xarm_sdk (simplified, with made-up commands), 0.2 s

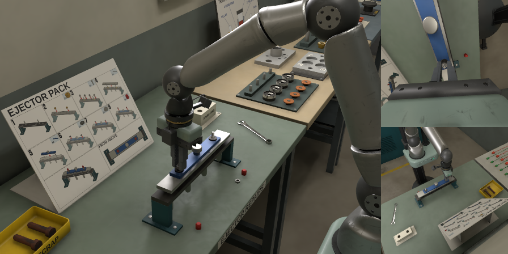R 515 46 141, 0 0 -100, -98 19 0, 12. Camera 10 841 795, 44 -74 -50, -86 -52 1
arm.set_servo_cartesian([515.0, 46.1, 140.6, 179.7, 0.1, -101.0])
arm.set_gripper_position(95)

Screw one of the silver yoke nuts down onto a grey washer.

arm.set_servo_cartesian([514.7, 46.0, 140.8, 180.0, 0.0, -126.5])
arm.set_gripper_position(57)
